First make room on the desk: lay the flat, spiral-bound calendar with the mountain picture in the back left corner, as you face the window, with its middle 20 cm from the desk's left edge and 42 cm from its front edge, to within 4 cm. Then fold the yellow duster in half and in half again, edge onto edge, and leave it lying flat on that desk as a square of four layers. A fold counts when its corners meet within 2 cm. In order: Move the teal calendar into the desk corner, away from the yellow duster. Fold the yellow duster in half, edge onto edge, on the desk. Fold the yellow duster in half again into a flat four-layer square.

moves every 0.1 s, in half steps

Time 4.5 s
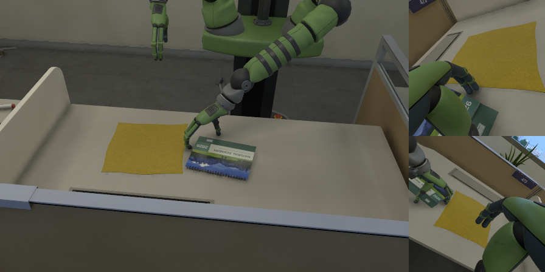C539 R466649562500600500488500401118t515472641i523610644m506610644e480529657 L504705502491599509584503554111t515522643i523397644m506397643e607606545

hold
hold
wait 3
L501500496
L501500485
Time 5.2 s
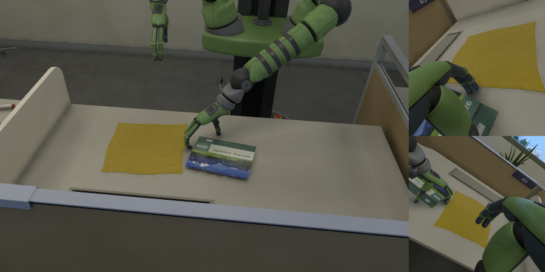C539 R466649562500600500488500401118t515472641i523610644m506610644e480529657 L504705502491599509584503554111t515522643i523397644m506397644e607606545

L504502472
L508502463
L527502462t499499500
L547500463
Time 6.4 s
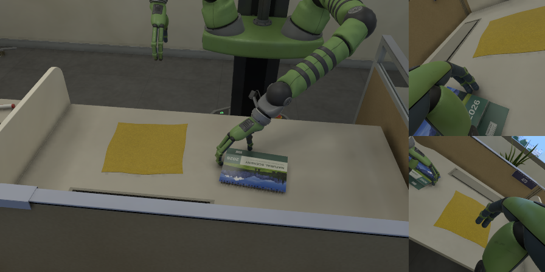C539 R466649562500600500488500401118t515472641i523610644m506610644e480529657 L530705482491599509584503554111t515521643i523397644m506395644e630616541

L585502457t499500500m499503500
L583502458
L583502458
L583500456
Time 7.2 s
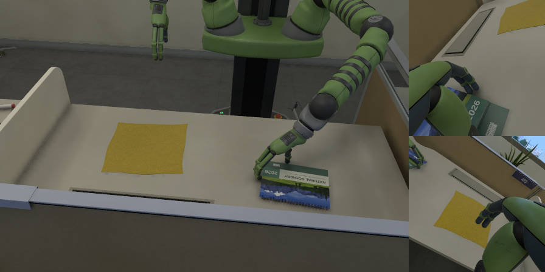C539 R466649562500600500488500401118t515472641i523610644m506610644e480529657 L559705466491599509584503554111t515522643i523397644m506397644e646624542

L585502457t499499501
L583502458500498498500
L583502458m499501500
L583502458
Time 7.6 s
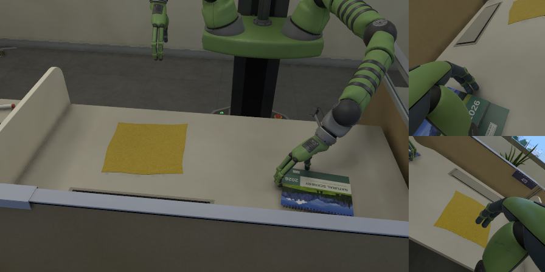C539 R466649562500600500488500401118t515472641i523610644m506610644e480529657 L575705457491599509584503554110t515522643i523397644m506397644e650627543

L583502456
L583502458
L574502462
L563502468
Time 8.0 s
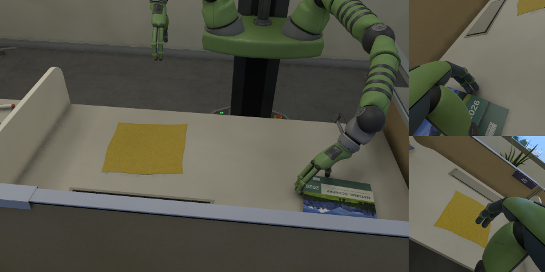C539 R466649562500600500488500401118t515472641i523610644m506610644e480529657 L590705450491599509584503555110t515521643i523397644m506396644e649631543

L548502475
L537502484
L523502491
hold
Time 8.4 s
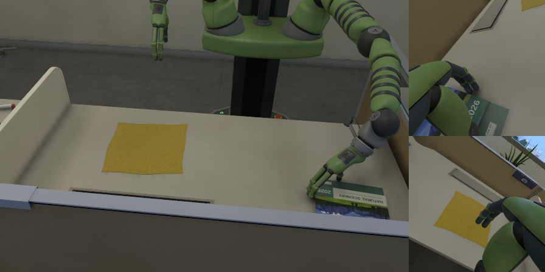C539 R466649562500600500488500401118t515472641i523610644m506610644e480529657 L596705446491599509584503555110t515521643i523397644m506396644e646633543

Lt499500499
hold
hold
R494506491t500503501i500497500m500497500 L492486512500496498500t500497500i500503500
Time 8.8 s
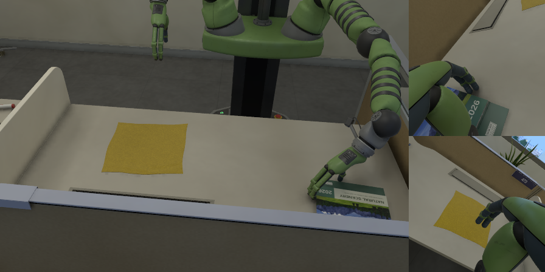C539 R466649562500600500488500401118t515472641i523610644m506610644e480529657 L597705446491599509584503554111t515522642i523397644m506396643e646633543

R488516480t500508502i500492500m500492500 L479468525500490498500t500493502i500508500m500501500
R481526467500498500500t500510502i500488500m500488500 L462448531500486498500t500490503i500512500
R477530462t500510503i500488500m500488500 L451436531500482498500t500488501i500512500m500499500
R474534456500498500500t500511501i500488500m500488500 L435434530502480498500t500492499i500512500m500499500
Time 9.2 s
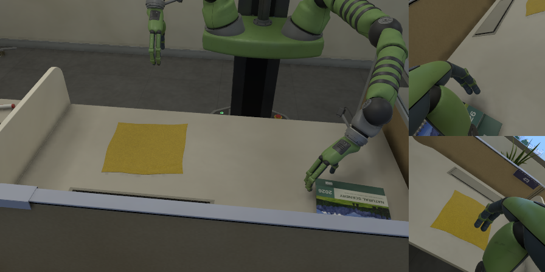C539 R463653556500600500489500401100t515483644i523598644m506598644e475531650 L591698450492599508579502561093t515511645i523409644m506397644e654623544

R473540451t500510500i500488500m500488500e451528435 L415440533501478496500i500512500
R470544445502498502500i500488500m500488500e455530426 L395454537501476496500t500496500i500512500
R465548440t500505500i500488500m500488500e458534419 L386470543499474496500t500496501i500512500e442424498
R464550436t500503498i500488500m500488500 L383484546499474496500t500494498i500506500
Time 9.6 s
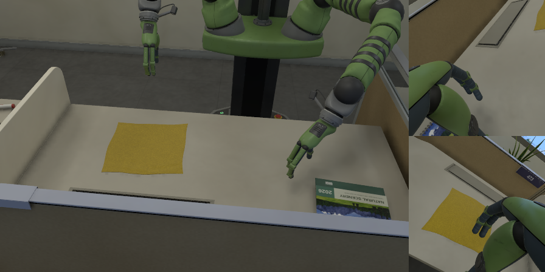C539 R458661546501600502490502400077t515490645i523582644m506583644e466537637 L573689456494600507569499572083t515508646i523424644m506397644e648607544

R465546442500498500500t500508499i500488500m500488500 L384494550500474498500t500493499i500505500
R467544442t500508501i500495500m500495500 L384496552500474498500t500493501i500504500
R465544442500498500500t500509501i500495500m500495500 L385500553499474496500t500490502
R467544442500496502500t500512502m500497500 L383500554501474496500t500488501
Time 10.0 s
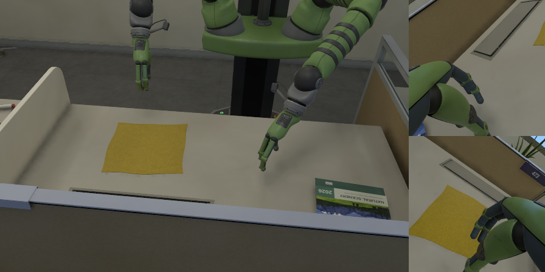C539 R452670535501600502492502400057t515500645i523572644m506572644e459545625 L552689465495600506556498583070t515498645i523430644m506397644e630594545

R467544442t500512501 L384498552499474496500t500498500i500502499m500502500e371460526
R469544441t500506501i500495499m500497499 L385500553499474496500t500486502i499510497m500509500
R469544441500498500500t500501500i500500499m500499500 L385502553499474496500t500497500i500499500m500504500
R469544441t500502500i500501500 L382500552499474496500t500497500m500506500
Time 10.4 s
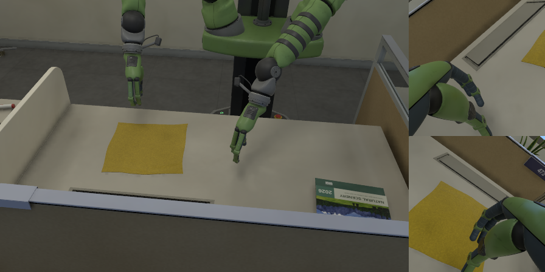C539 R446679524500600503493503400043t515510646i523567643m506569643e452555615 L530690474496600505542497591052t515486647i522436642m506403644e606587551

R467546442500498500500 L382500552499474496500m500509500
R469544441m500501500 L385500553499474496500m500512500
R469544441500498502500 L387502553499474496500m500512500e393536537
R469542441 L386504551499474496500m500512500
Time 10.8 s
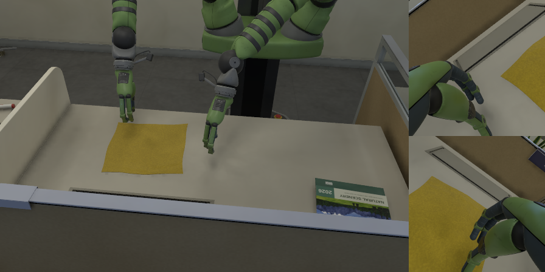C539 R440688513500600504494504400042t515512646i523569644m506570644e444568607 L508690483498600505526496596051t515488646i523430644m506415644e585589558

R469540439500496500500 L386516551499474496500m500512500
R469538441e462588473 L394526549499474496500m500512500
R471534449e470580476 L409534542499478496500t501488501i499508498m500501499
R479526458e483564477 L429534534500482498500t500501500i500500501m500501500
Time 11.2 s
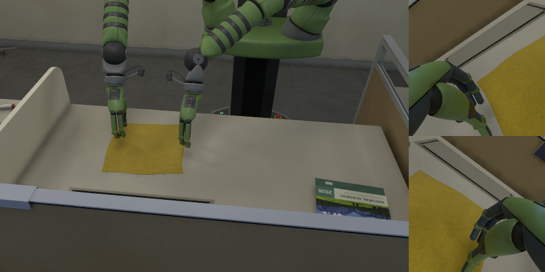C539 R434696502501600505496505400042t515512646i523569644m506570644e438583602 L488694492500600505510495599041t515485647i523432643m506428643e566603566

R485518468 L450530525500486500500t500503499i500498500m500503500
R490512480 L467520517500492500500i501496501
R496504491 L484508510500496500500t500502500
hold
